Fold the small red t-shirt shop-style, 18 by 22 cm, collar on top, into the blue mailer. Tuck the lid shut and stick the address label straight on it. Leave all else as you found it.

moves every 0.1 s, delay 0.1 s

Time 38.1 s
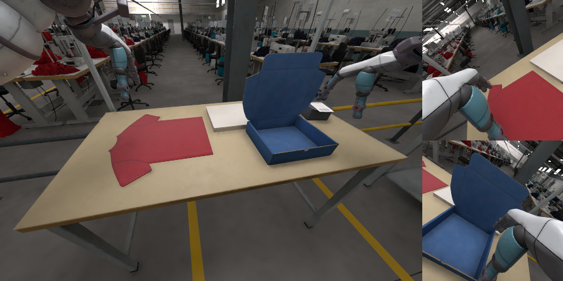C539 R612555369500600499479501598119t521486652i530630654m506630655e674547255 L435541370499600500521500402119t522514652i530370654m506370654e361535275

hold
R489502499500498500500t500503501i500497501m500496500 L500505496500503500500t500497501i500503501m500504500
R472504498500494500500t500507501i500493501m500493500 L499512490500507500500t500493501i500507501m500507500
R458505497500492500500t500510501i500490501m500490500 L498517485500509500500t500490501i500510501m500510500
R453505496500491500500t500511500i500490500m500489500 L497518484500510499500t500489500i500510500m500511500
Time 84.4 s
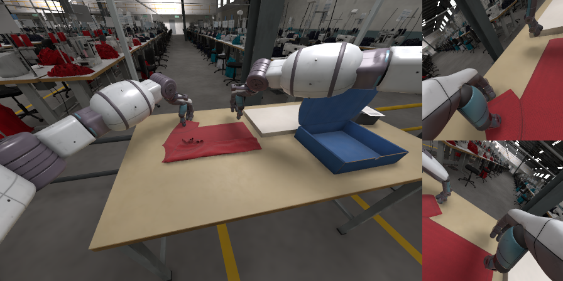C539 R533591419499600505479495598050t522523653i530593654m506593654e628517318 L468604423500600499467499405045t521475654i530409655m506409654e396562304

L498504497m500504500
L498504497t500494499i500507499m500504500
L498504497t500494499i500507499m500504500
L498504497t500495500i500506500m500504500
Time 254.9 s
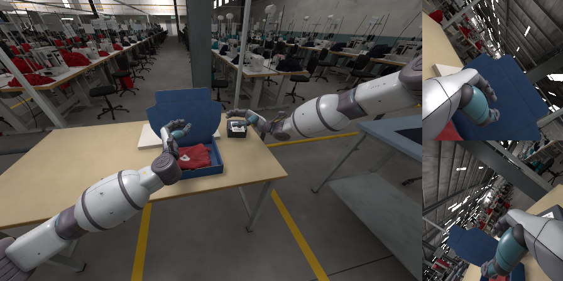C539 R527596411402500479479500598080t522507653i530608655m506608654e621520326 L471592393555500583583501445020t521462653i530422654m506421654e376611264

R495498516e499512503 L500503522e522519502
R496499515e498510503 L501501521e522518503
R494500509 L501502515e517515501
R489500501 L499501508e512511499
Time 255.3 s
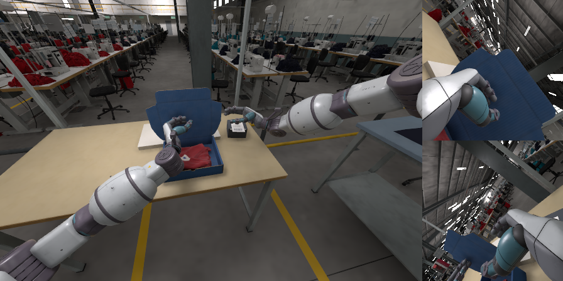C539 R525595418402500479479500598080t522507653i530608655m506608654e618524328 L471592402555500584584501445020t521462653i530422654m506421654e384619265

R487498497 L498500503e509509497
R487499496 L498499502e509509497
R488500497 L500499503e509509498
R488501498 L500500504e510509498
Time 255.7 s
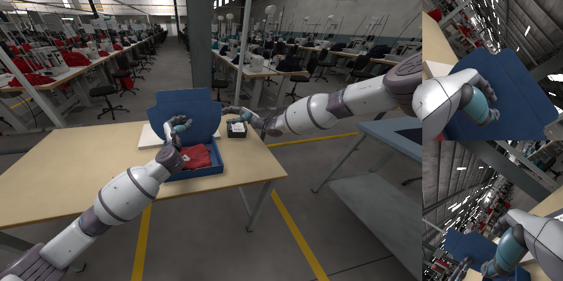C539 R520595417402500479479500598080t522507653i530608655m506608654e617524329 L471593404555500584584501445020t521462653i530422654m506421654e389623264

R488500498 L500500504e510509498
R489499498 L499499503e509508498
R493499498
L499500501
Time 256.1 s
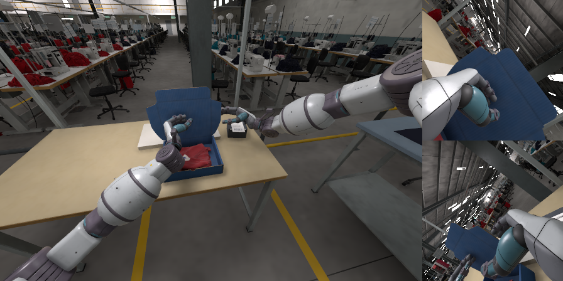C539 R515595416402500479479500598080t522507653i530608655m506608654e616524330 L471593405555500584584501445020t521462653i530422654m506422654e392627263

hold
hold
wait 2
R499500499
R499498498 Lm499500500
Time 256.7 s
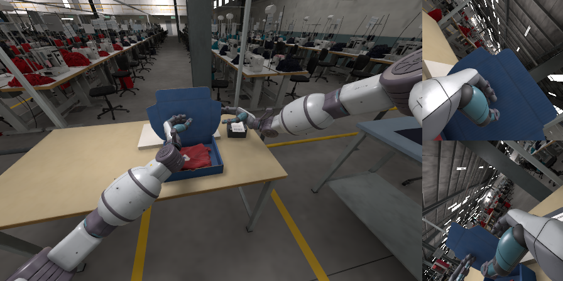C539 R515595416402500479479500598080t522507653i530608655m506608654e616524330 L471593405555500584584501445020t521462653i530422654m506422654e393627263

R500497497
hold
R500500499
Lm501500500
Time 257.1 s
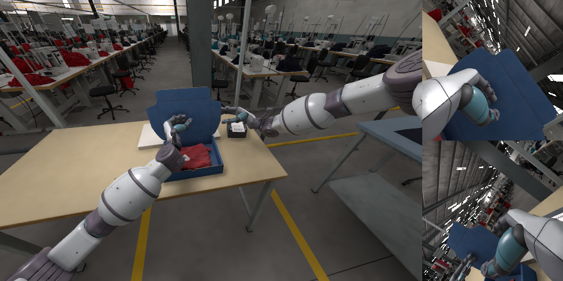C539 R515594415402500479479500598080t522507653i530608655m506608654e616523329 L471593405555500584584501445020t521462653i530422654m505422654e393627263

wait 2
R501501499
R501502498
R501503498
R501502497
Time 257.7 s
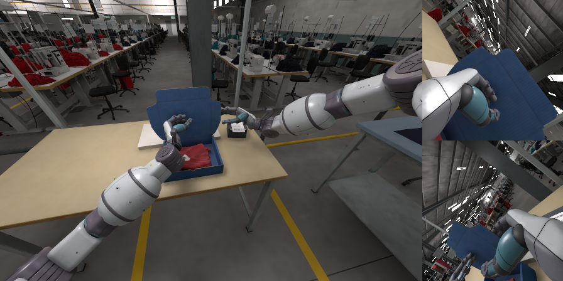C539 R515595415402500479479500598080t522507653i530608655m506608654e616523329 L471593405555500584584501445020t521462653i530422654m506422654e393627263

R502501496
R502501495
R502500494
R502500494
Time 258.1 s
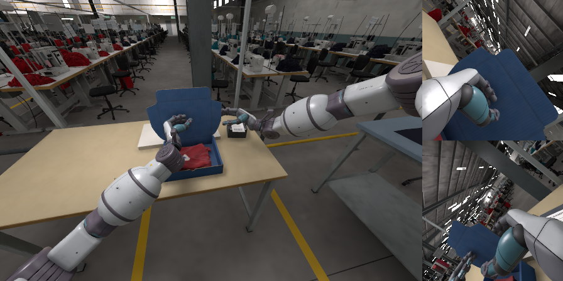C539 R516595413402500479479500598081t522507653i530609655m506608654e618524329 L471593405555500584584501445020t521462653i530422654m506422654e393627263

R502500494
R501500493 Lm499499500
R501500493
R501500493 Lm499498501
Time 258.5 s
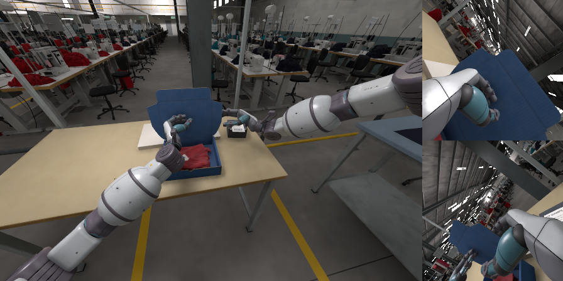C539 R516595410402500479479500598081t522507653i530609655m506608654e620523327 L471593405555500584584501445020t521462653i530422654m506423654e393627263

R500500494
R499500494i500499499 Lm500498501
R498500494
R498500493
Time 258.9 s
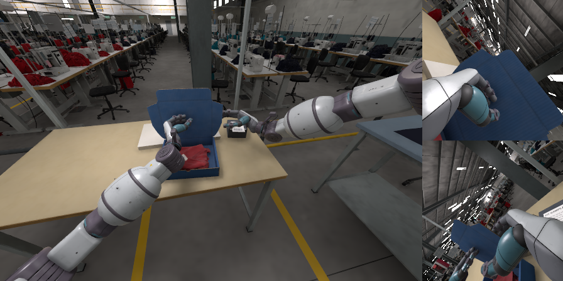C539 R516595408402500479479500598081t522507653i530609654m506609654e621523326 L471593405555500584584501445020t521462653i530422654m505422655e393627263

R498500493
R498500494
R497500494i500499501 Lm501499500
R497500495
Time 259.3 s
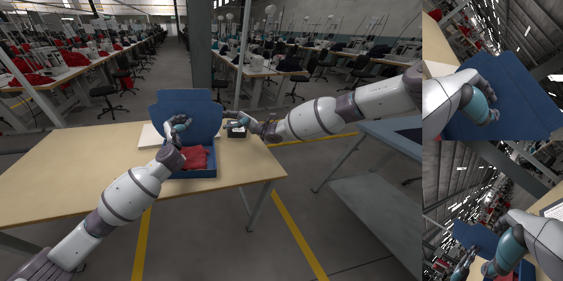C539 R516595405402500479479500598081t522507653i530608654m506609654e623522325 L471593405555500584584501445020t521462653i530422654m505421655e393627263

R498500496
hold
Ri500498500
hold
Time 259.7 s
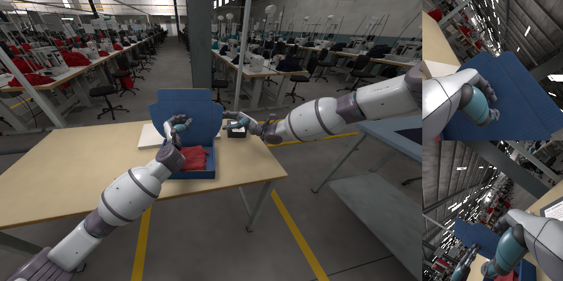C539 R515595404402500479479500598081t522507653i530608655m506609654e623522325 L471593405555500584584501445020t521462653i530422654m506421654e393627263

hold
hold
R500499502500502500500t500504500i500499500m500496500 L492500493500503500500t500504500i500496500m499495500e493504488
R500498504499505500500t500508500i501500500m500493500 L483500486500506499500t500508500i500493500m499490500e486506476
R499498505500506500500t500511500i500501500m500490500 L477500481500508499500t500510500i500490500m500489500e481505469
